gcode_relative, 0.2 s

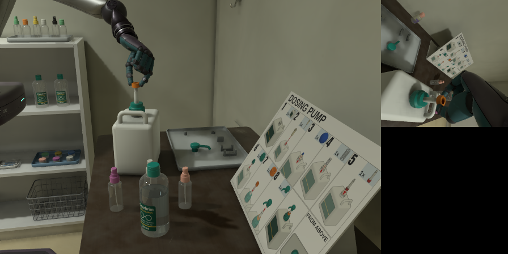R 516 16 263, -20 -46 -87, 92 -39 0, 9, tips 15 30 124, 15 63 125, 7 45 63, -10 43 56, -22 42 51. Base. Camera 597 -959 475, 7 94 -34, 100 -8 1

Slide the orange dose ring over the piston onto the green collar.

G91 G1 X-0.1 Y-0.3 Z-3.3 A0.0 B0.0 C0.0 S0.0
